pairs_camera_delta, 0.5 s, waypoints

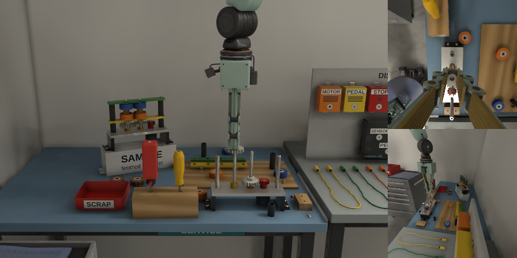R 118 32 1208, 0 96 29, 13 -29 95, 20. Camera 563, 0 -96 -29

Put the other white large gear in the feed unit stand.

position x=+0 y=+58 z=+17 rotation rx=+0.2 ry=+0.1 rz=-0.1 grip=-9
